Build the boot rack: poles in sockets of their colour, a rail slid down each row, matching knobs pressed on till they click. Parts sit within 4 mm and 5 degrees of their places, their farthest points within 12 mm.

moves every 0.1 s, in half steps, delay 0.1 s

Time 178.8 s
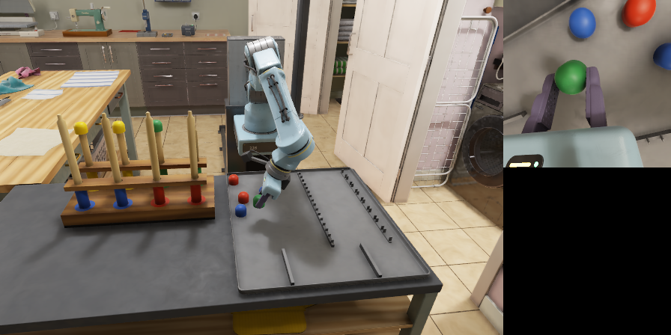C530 R504633455456590504510501600032e506547524

R451424545502502500500
R446422546
R449424544
R448424546
R449424544
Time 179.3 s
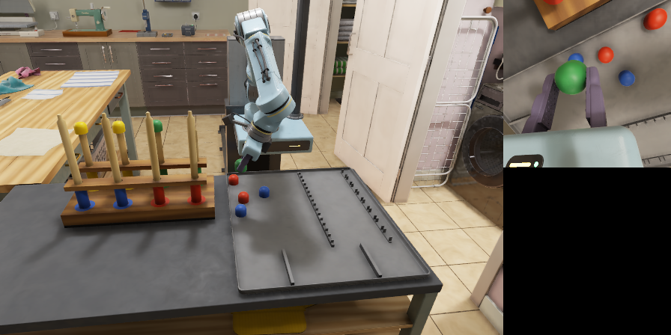C530 R490612468456590505511500599032e499530539

R447422544500502500500
R448424546
R446424546
R442428546
R443442542
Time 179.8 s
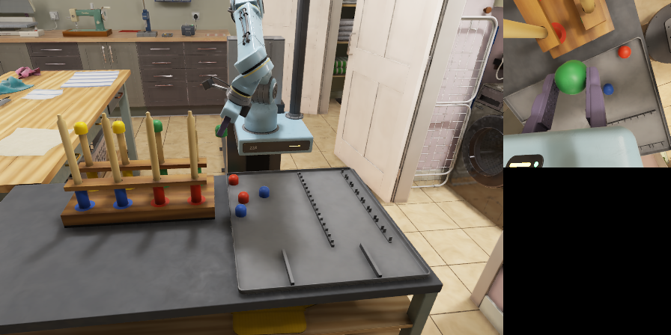C530 R476591481456590505511500599032e496518556

R448474530
R460504515
R477514503
R494506501
hold
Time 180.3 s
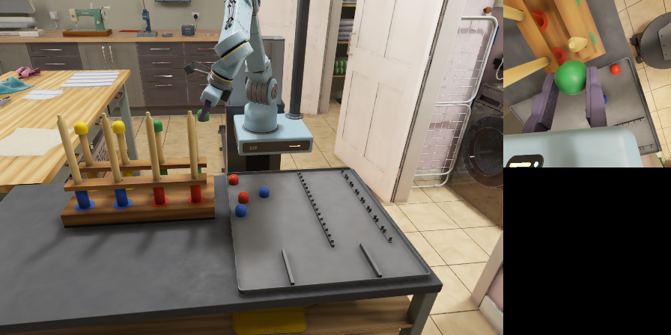C530 R465587486456590505512500599032e493516560

hold
R486504500
R471510503
R463512504500502500500
R469512504e480506500
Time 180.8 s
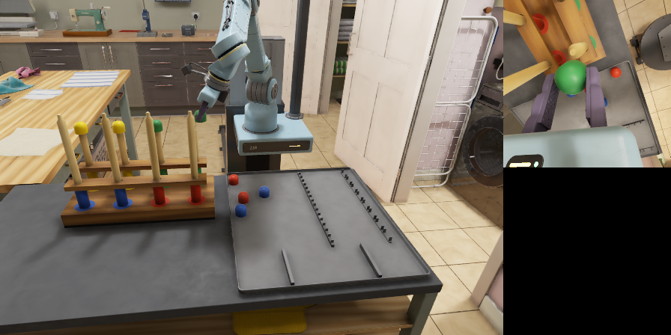C530 R461589487456590506512500599032e491516560

R482512502
R492512501
R500512500
R500512500
R500512500
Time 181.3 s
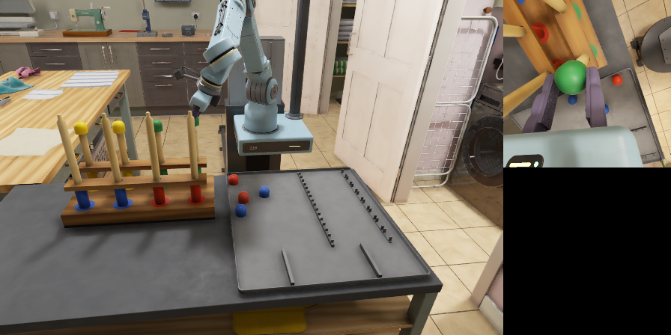C530 R458592487456590506512500599032e489517560

R500512500
R500508500
hold
hold
hold
R500500500500500500515
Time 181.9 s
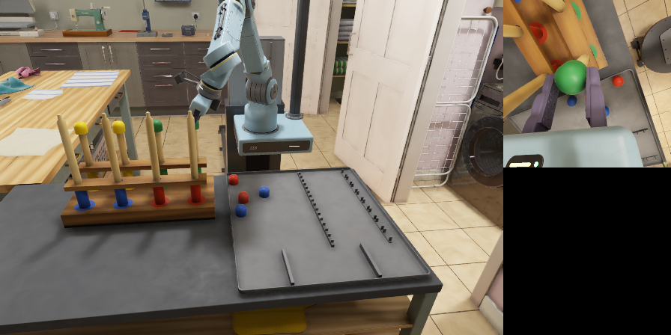C530 R458594487456590506512500599032e489518559

hold
hold
hold
R500488502
R502470504
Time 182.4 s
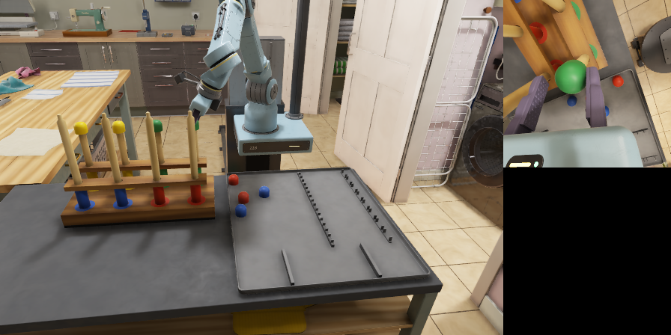C530 R458594487456590506512500599047e489517559

R500464516
R498474532
R498488538
R498502532
R498510520
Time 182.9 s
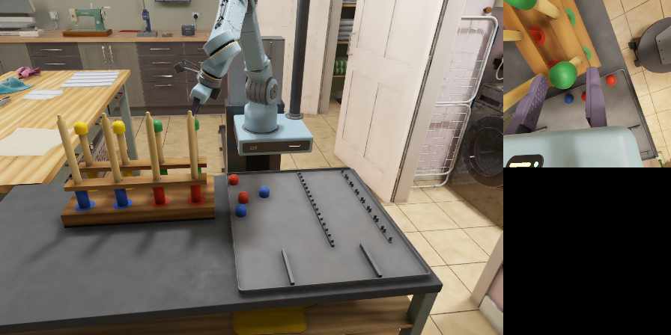C530 R458587494456590506512500599047e491513567

R499510508
R500500502
R500488500
R500484500
hold
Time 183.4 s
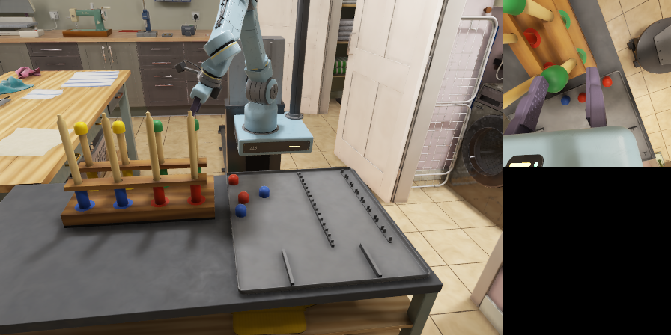C530 R457587496456590506512500599047e492512568

R500498498
hold
hold
R503492506
R507486507500498502500
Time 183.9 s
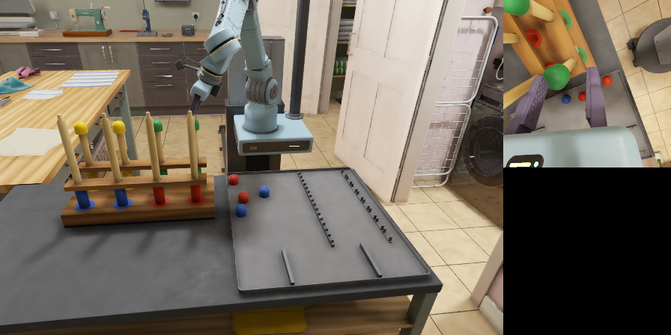C530 R458586496456590506512500599047e492512568

R517494492500492504500
R526512471497484506500
R536526454497476510500
R545534445497470512500
R547542443494466513500
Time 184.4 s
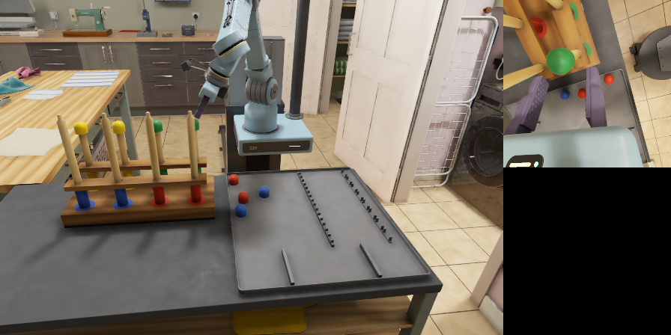C530 R464588489451587498498502600047e495514564

R542546447494466513500
R540550450495466511500
R538556452495466511500
R535560456494466513500e503522460
R533562460494468513500
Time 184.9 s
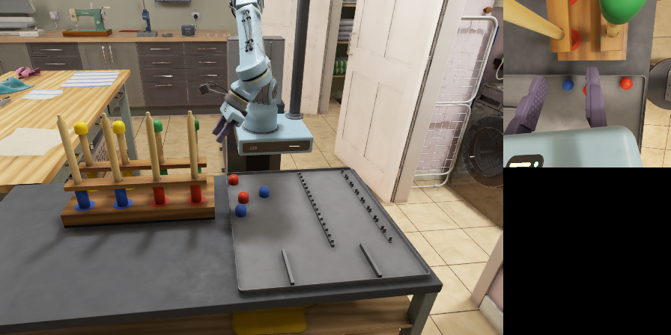C530 R475602475445580477466504594047e497519554

R529568461494466513500
R528570463494466513500
R528570463495468511500
R530572463495468511500
R528578467495468511500e506546448
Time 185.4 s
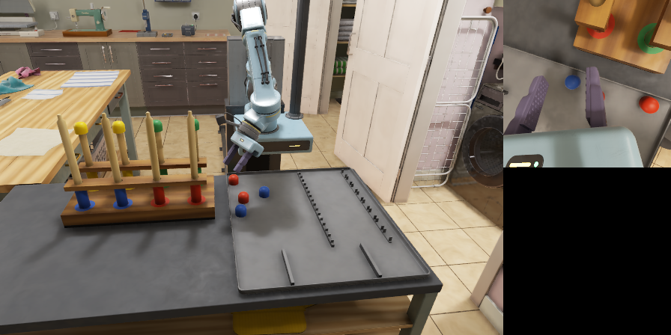C530 R484621464446572456439502579047e500528541

R526582471495470511500e502552446
R514572480497480508500e501548454
R509554491e500536468
R502528498
hold
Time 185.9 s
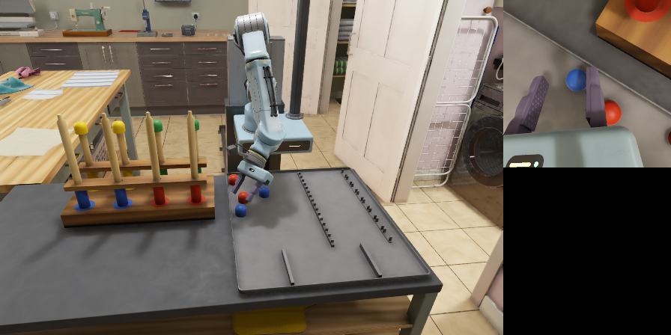C530 R489639459450567445425499567047e500538531

hold
hold
hold
R500518500500498500500
R500534500
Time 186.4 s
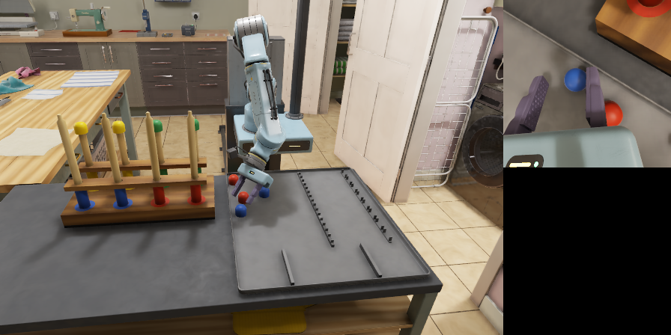C530 R489641459451567445425500566047e500539530

R502542498
R504538496
R504532496
R502526496
R502514496
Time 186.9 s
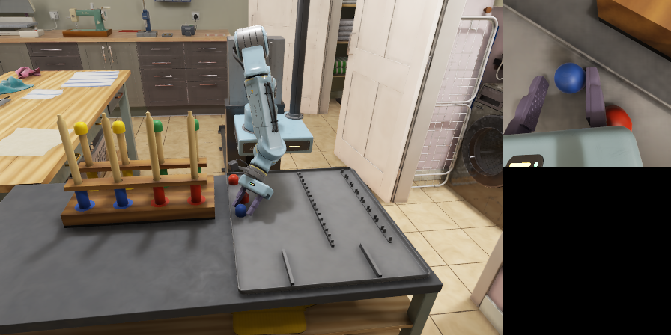C530 R489650458451567445425499566047e500546525

R502504498
hold
R500500500498500502460
R500500500498500502460
R500500500500500500460
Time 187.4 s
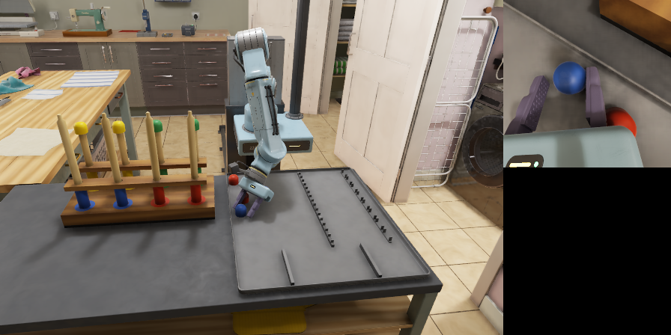C530 R489651458450566444425499566038e501547524

R500498500500500500462
hold
hold
hold
hold
R500472502
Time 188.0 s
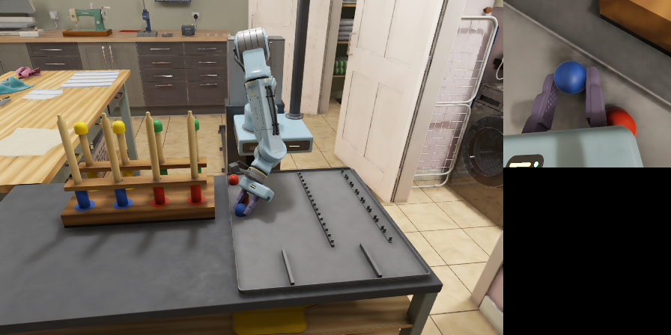C530 R490651458450566444425499566032e501546524

R497442506
R489422525500498498500
R479416544502496498500e480426568
R468420565502494500500
R461430576500494500500
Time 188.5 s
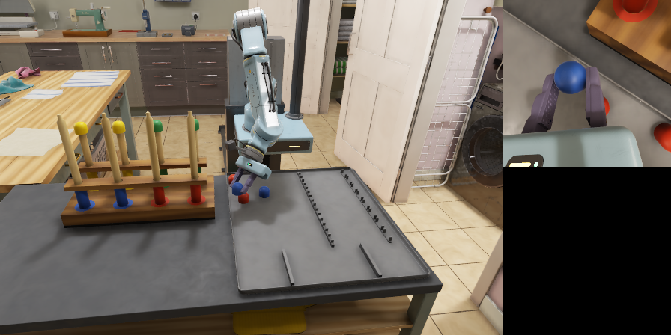C530 R485631467452567443423499564032e498529540

R461436578500494500500
R458436580500496500500
R460436580500496500500
R460438580500494500500
R459436578500494500500
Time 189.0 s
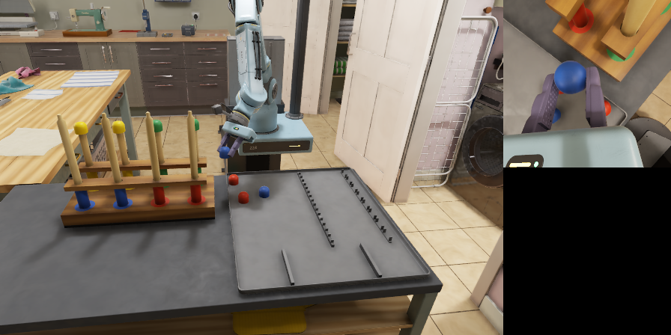C530 R475613489456566440419500559032e496512566

R455436575500494500500
R448432568500494500500
R439432555500494500500
R428434532500494500500
R416436512500496500500
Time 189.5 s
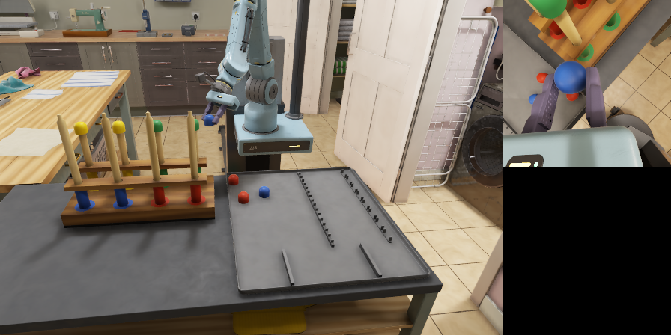C530 R460595505459566437416499554032e502504591

R411444490500496500500
R407450469
R409458453500498500500
R414462444
R416464442500498500500
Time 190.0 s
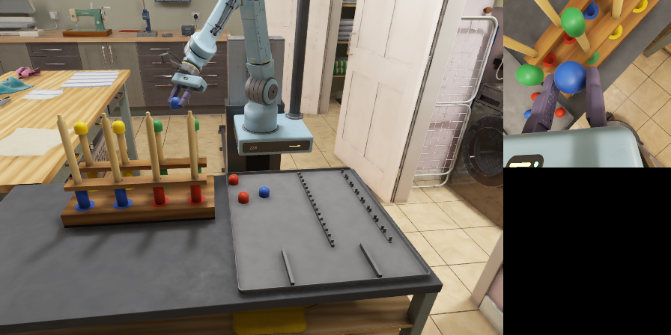C530 R435582497461567437415499552032e496506586

R414464442500496500500
R414464442
R414464442
R416466442500498502500
R414466444
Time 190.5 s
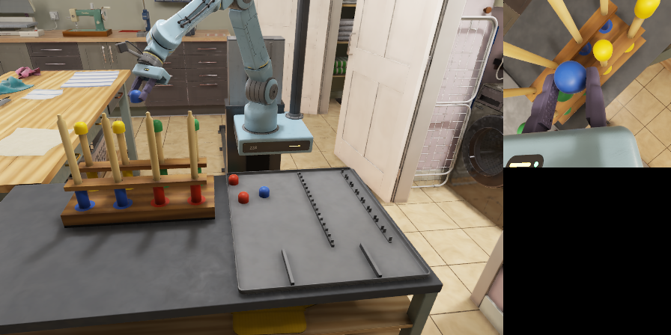C530 R412573481462567436414499550032e484513570

R412464441498498502500e449548436
R414466440498496500500
R424474443
R428480447
R442492449
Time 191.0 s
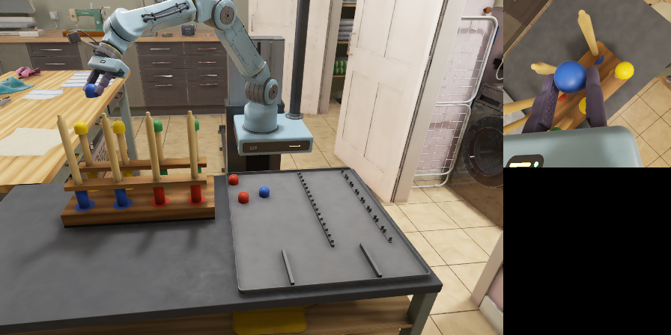C530 R390565467464568436413500549032e469529553

R459512453500498502500
R478518467
hold
R500500500
hold
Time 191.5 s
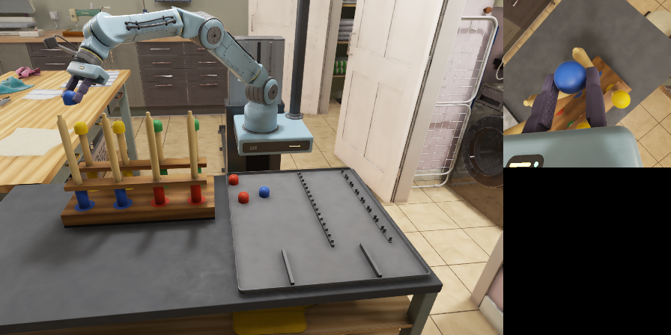C530 R384568460464567435412499548032e463538547

hold
R492502485
R483506470
R478514461
R480512463
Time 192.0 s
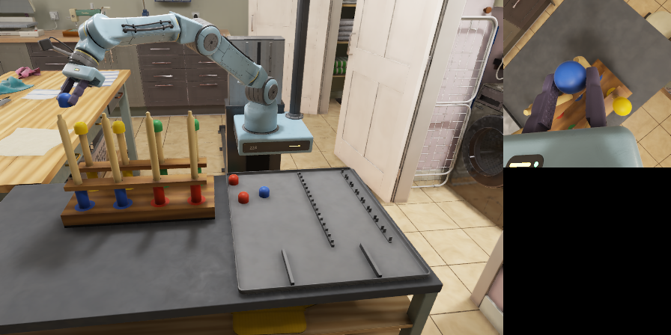C530 R381569455464567436413499548032e458547543

R487510476
R493514487
R498512496
R500512498
R500514500
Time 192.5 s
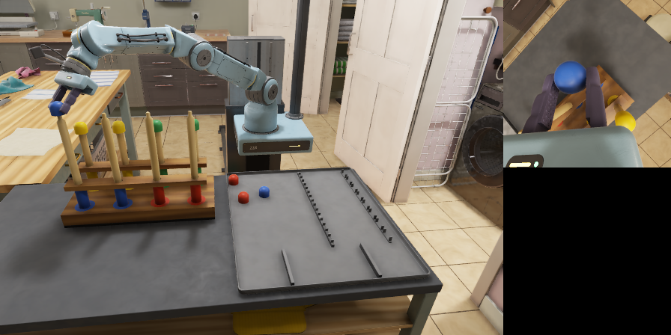C530 R378572451463567435413499549032e455554540

R500514500
R500508500
R500504500
hold
hold
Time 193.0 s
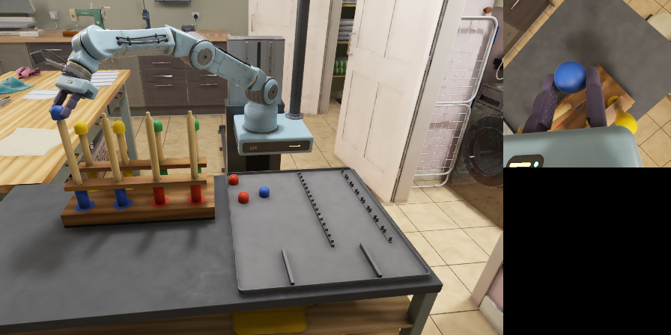C530 R379574451464567435413499548032e455553540

R500500502
R500500504500500500515
R498500504
hold
hold
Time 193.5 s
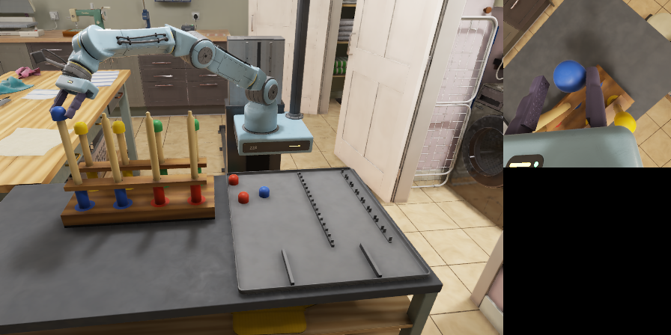C530 R378574452464567435413499548047e455552540

R500496500
R498482500498500502500
R498468500496500502500
R509464495494500503500
R518470488492500503500
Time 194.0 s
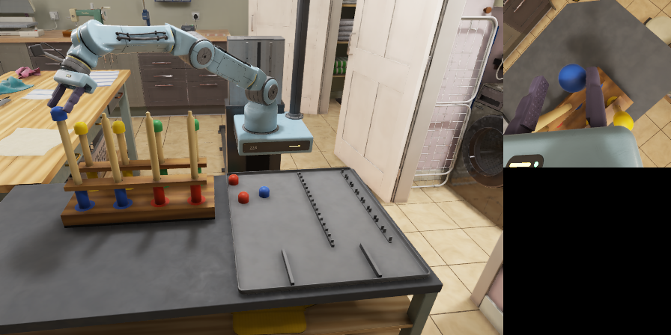C530 R378569451463565434413499549047e455552541

R520486484494500503500
R514506487496500504500
R507514493
R504506498
R500496500
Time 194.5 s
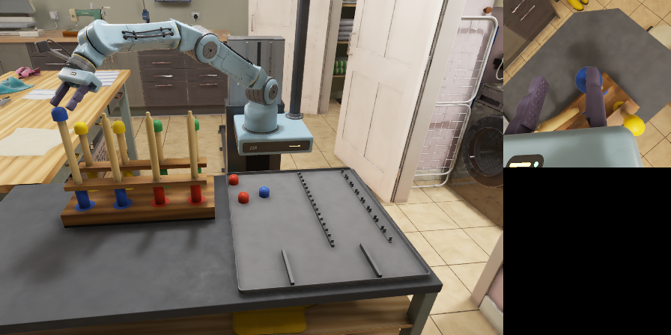C530 R382568449461561431413499548047e459548541

R500484500
R500484500
hold
hold
R504492504
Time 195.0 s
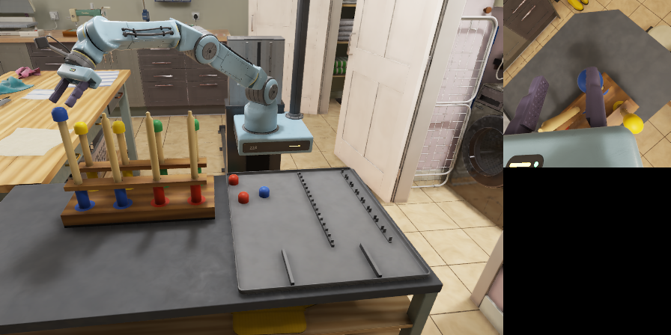C530 R382566449461561431413499548047e459549540

R509484511
R526490517500502500500
R542502521500504500500e549434526
R558508525500506500500e559428531
R565510530498506500500
